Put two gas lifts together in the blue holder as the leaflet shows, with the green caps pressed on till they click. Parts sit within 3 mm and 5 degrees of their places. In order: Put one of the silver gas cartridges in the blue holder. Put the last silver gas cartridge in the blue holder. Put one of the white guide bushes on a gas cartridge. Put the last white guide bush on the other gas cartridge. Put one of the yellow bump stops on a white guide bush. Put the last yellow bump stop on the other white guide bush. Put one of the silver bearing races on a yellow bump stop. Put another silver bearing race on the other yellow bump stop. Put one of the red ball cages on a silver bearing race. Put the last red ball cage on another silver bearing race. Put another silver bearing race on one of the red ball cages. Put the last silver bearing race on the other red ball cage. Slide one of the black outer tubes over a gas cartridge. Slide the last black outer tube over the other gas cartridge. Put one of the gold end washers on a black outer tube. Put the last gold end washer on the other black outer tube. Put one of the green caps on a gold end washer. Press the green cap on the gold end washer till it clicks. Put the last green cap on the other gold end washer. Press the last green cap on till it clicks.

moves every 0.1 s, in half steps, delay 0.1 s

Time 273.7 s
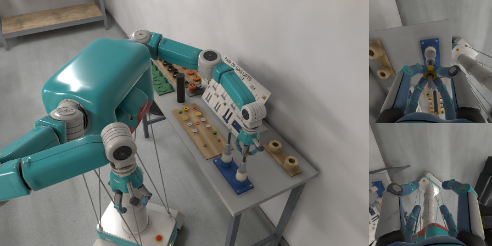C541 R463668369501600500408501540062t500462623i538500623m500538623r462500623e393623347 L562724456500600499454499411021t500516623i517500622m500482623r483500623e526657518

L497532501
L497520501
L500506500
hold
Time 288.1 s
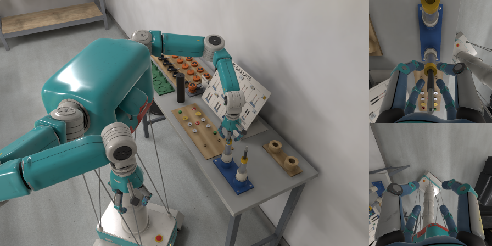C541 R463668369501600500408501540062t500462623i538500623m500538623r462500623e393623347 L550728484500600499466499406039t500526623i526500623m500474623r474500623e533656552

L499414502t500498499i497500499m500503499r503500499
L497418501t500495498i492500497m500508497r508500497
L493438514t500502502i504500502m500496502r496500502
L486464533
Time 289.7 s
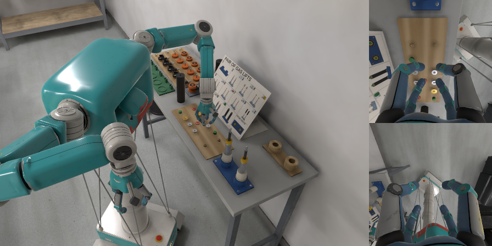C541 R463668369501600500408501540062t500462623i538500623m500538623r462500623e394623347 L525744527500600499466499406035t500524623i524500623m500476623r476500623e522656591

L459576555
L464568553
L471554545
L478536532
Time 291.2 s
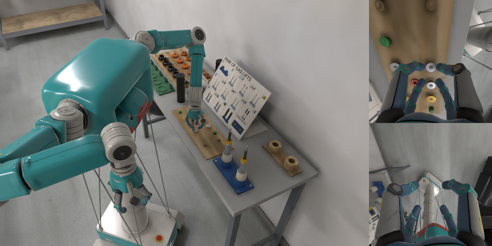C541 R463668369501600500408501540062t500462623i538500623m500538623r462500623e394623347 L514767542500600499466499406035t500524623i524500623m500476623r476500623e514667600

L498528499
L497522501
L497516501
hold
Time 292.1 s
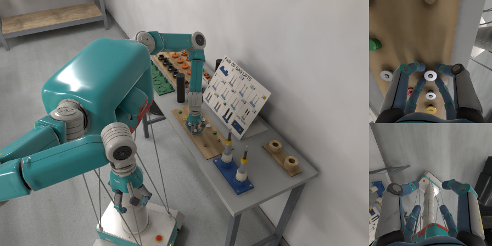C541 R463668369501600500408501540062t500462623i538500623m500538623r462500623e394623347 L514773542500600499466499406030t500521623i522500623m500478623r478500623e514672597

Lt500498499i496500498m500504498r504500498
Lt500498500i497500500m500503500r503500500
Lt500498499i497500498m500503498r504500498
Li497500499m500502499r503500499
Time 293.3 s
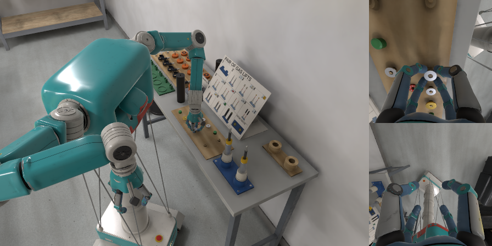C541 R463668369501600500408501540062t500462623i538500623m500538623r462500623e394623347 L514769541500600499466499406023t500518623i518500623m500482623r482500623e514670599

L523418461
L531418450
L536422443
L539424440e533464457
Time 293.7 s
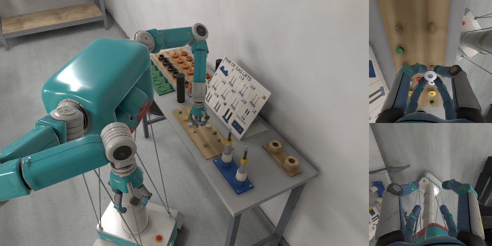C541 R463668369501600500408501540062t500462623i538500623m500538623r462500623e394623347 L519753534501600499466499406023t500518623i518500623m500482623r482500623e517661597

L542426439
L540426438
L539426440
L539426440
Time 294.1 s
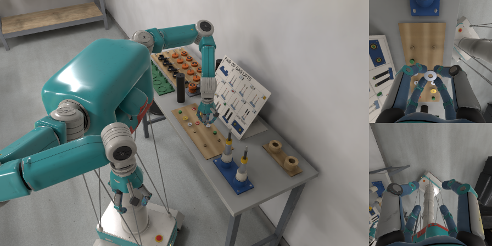C541 R463668369501600500408501540062t500462623i538500623m500538623r462500623e394623347 L528737520500600499466499406023t500518623i518500623m500482623r482500623e524654588

L540426438
L540426438
L540428438
L541432434
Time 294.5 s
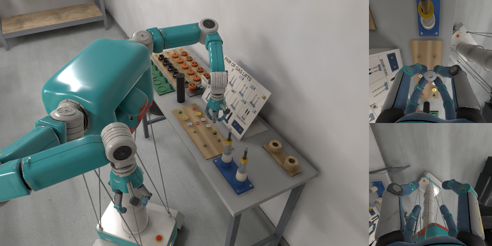C541 R463668369501600500408501540062t500462623i538500623m500538623r462500623e394623347 L537721507500600499466499406023t500518623i518500623m500482623r482500623e529648577

L540440432
L536456430
L532476435
L523490449
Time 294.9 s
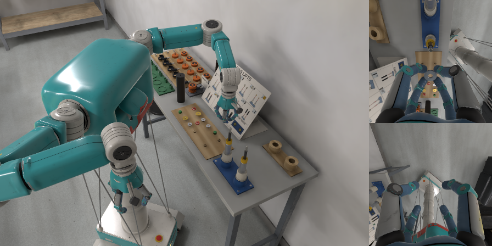C541 R463668369501600500408501540062t500462623i538500623m500538623r462500623e394623347 L546709492500600499466499406023t500518623i518500623m500482623r482500623e532644563

L514498467
L506500483
L502500494
hold
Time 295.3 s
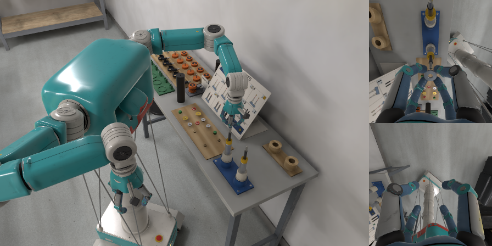C541 R463668369501600500408501540062t500462623i538500623m500538623r462500623e394623347 L549708484500600499466499406023t500518623i518500623m500482623r482500623e533645555

hold
hold
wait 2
L497512501
L496526501
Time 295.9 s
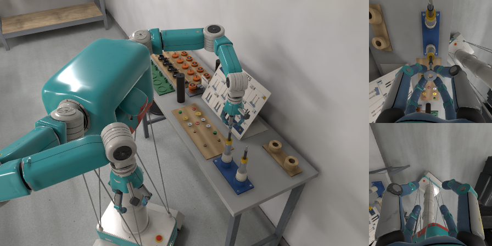C541 R463668369501600500408501540062t500462623i538500623m500538623r462500623e394623347 L550708484500600499466499406023t500518623i518500623m500482623r482500623e533645555

L497528501
L500524500
L498526499
L497530501
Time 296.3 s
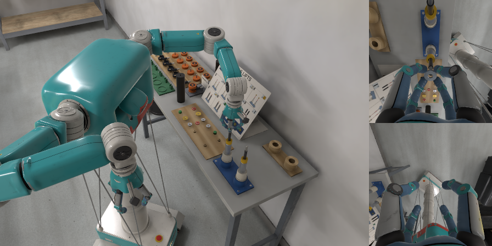C541 R463668369501600500408501540062t500462623i538500623m500538623r462500623e394623347 L550714484500600499466499406023t500518623i518500623m500482623r482500623e533648554

L497526501
L497518501
L498508499
hold
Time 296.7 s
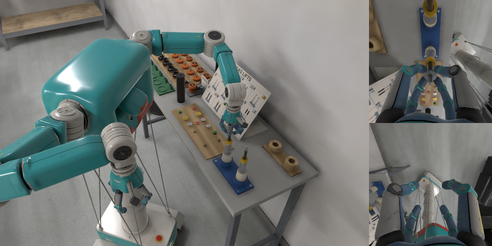C541 R463668369501600500408501540062t500462623i538500623m500538623r462500623e394623347 L549720484500600499466499406023t500518623i518500623m500482623r482500623e533651554

L499498502
hold
hold
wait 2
Lt500499500i499500500m500502500r501500500
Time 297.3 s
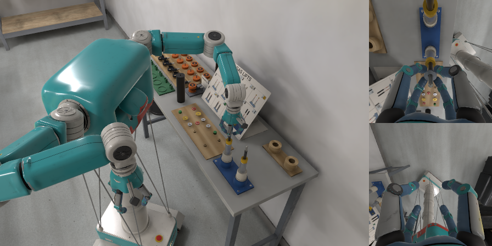C541 R463668369501600500408501540062t500462623i538500623m500538623r462500623e394623347 L549721484500600499466499406023t500518623i518500623m500482623r482500623e533652554

Lt500501500i499500500m500501500r501500500
Lt500502500i502500500m500498500r498500500
Lt500503500i503500500m500497500r497500500
Lt500504500i504500500m500495500r496500500
Lt500504500i504500500m500495500r495500500
hold
Lt500502500i502500500
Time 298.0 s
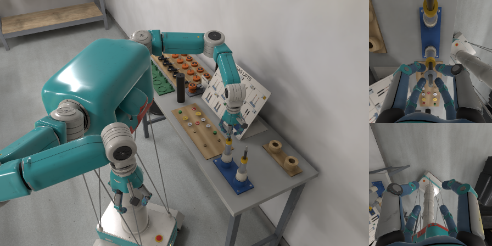C541 R463668369501600500408501540062t500462623i538500623m500538623r462500623e394623347 L549721484500600499466499406032t500523623i522500623m500477623r478500623e533652554

hold
Li501500500
L498484499
L498462499e502472501
L497446503e500462506
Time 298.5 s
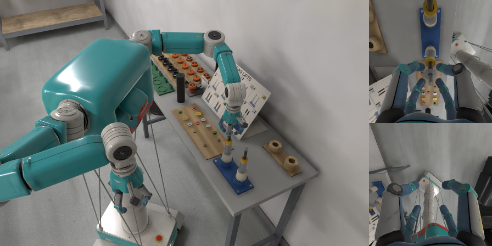C541 R463668369501600500408501540062t500462623i538500623m500538623r462500623e394623347 L549719484500600499466499406035t500524623i524500623m500476623r476500623e533651554

L494440511e499470515
L488452526e497478531
L480478550e494484551
L474508571
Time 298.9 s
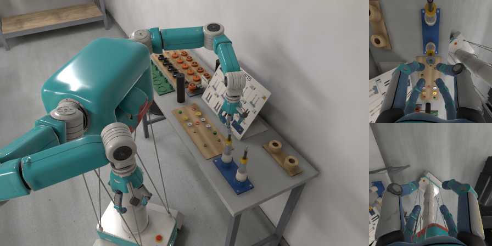C541 R463668369501600500408501540062t500462623i538500623m500538623r462500623e394622347 L548708488501600499466499406035t500524623i524500623m500476623r476500623e533644557

L470532583
L470546587
L473556584
L477562579
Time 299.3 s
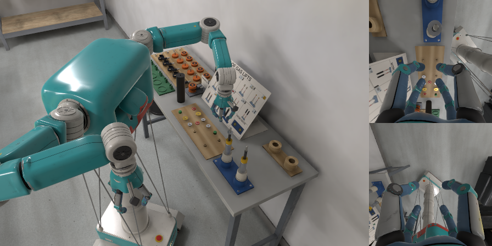C541 R463668369501600500408501540062t500462623i538500623m500538623r462500623e394623347 L542716506501600499466499406035t500524623i524500623m500476623r476500623e530645574

L479566575
L481570574
L484572573
L487574570
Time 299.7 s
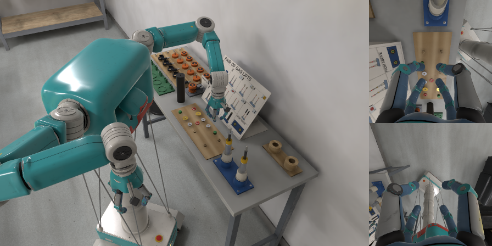C541 R463668369501600500408501540062t500462623i538500623m500538623r462500623e394623347 L538732522500600499466499406035t500524623i524500623m500476623r476500623e524651587

L490576569
L492578569
L492578569e480520527
L489572564e481520523
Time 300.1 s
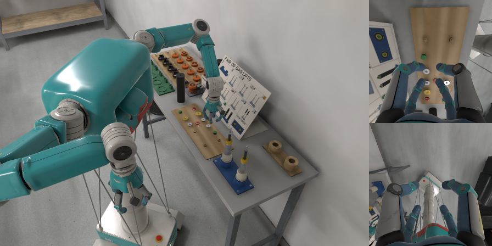C541 R463668369501600500408501540062t500462623i538500623m500538623r462500623e394623347 L536749537500600499466499406035t500524623i524500623m500476623r476500623e518657596

L489562560
L490550550502500501500
L493534538
L494518521
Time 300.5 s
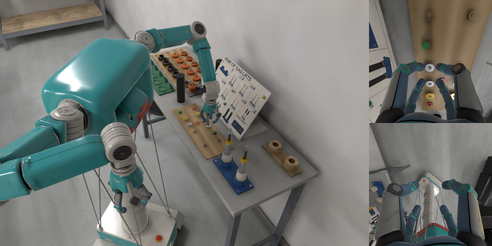C541 R463668369501600500408501540062t500462623i538500623m500538623r462500623e394623347 L534762549500600500466500406035t500524623i524500623m500476623r476500623e514661601

L497506509
hold
hold
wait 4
L500512500
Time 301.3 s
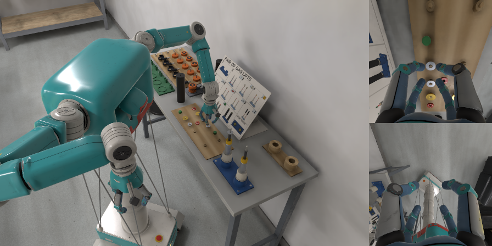C541 R463668369501600500408501540062t500462623i538500623m500538623r462500623e394623347 L533764551500600500466500406035t500524623i524500623m500476623r476500623e513662602

L501528498
L498534499
L500530500
L500522500
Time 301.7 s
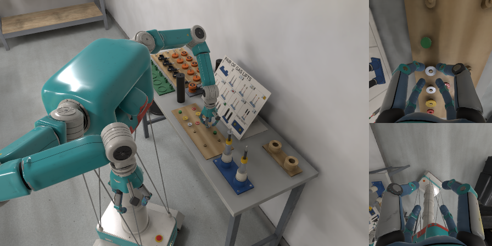C541 R463668369501600500408501540062t500462623i538500623m500538623r462500623e394623347 L534770551500600500466500406035t500524623i524500623m500476623r476500623e514666600

L498514499
L498506499
hold
hold
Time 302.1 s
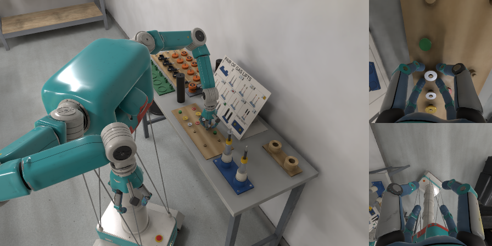C541 R463668369501600500408501540062t500462623i538500623m500538623r462500623e394623347 L534773551500600500466500406035t500524623i524500623m500476623r476500623e514668599

Lt500496500i496500500m500505500r504500500
Lt500495500i495500500r505500500
Lm500505500r505500500
Lt500495500i495500500m500505500r505500500
Lt500498499i496500498m500504498r504500498
Lt500498500i498500500m500502500r503500500
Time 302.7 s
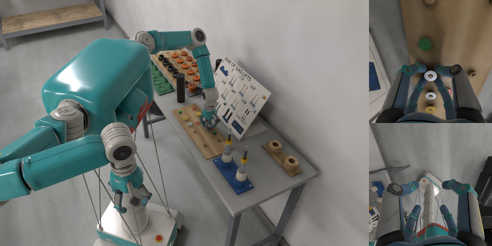C541 R463668369501600500408501540062t500462623i538500623m500538623r462500623e394623347 L534773550500600500466500406025t500519623i519500623m500481623r481500623e514669599

Lt500498499i497500499m500504498r503500499
Lm500503499
hold
hold
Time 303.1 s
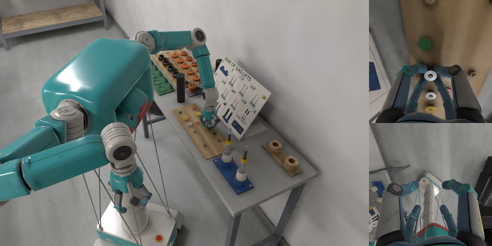C541 R463668369501600500408501540062t500462623i538500623m500538623r462500623e394623347 L534773550500600500466500406023t500518623i518500623m500482623r482500623e514668599

L499490502
L500478500
L501458496
L506442489
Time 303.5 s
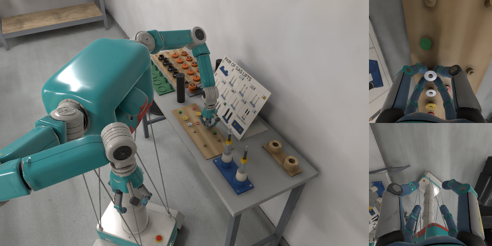C541 R463668369501600500408501540062t500462623i538500623m500538623r462500623e394623347 L534770550500600500466500406023t500518623i518500623m500482623r482500623e514667599

L519426473
L531418456
L538418444e524466475
L540424436e531470462
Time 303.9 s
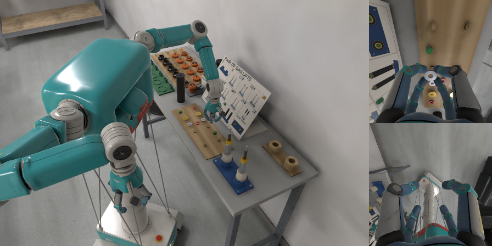C541 R463668369501600500408501540062t500462623i538500623m500538623r462500623e394623347 L539754543500600499466500406023t500518623i518500623m500482623r482500623e516660599

L543430430
L541432428
L540432425
L539434423
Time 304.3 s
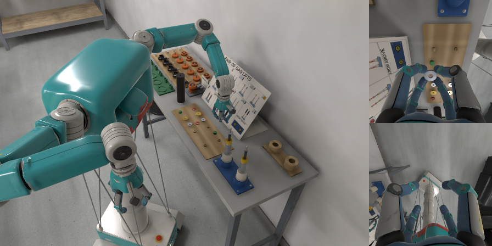C541 R463668369501600500408501540062t500462623i538500623m500538623r462500623e394623347 L548739528500600500466500406023t500518623i518500623m500482623r482500623e522654590

L536436419
L532436418
L530438419
L527438416498500499500
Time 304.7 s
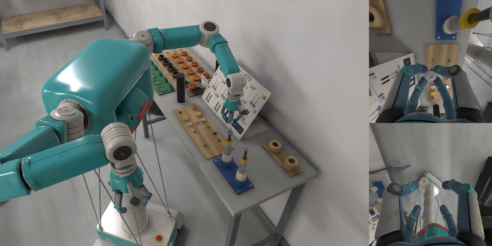C541 R463668369501600500408501540062t500462623i538500623m500538623r462500623e394623347 L556726510500600500466500406023t500518623i518500623m500482623r482500623e529651577

L521442414
L518444411
L515448407
L510452403
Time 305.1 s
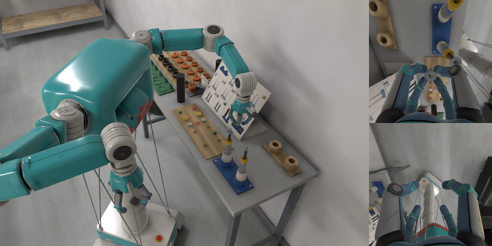C541 R463668369501600500408501540062t500462623i538500623m500538623r462500623e394623347 L561714491500600499466499406023t500518623i518500623m500482623r482500623e533648560

L507462400
L503474399
L501488404
L501498417
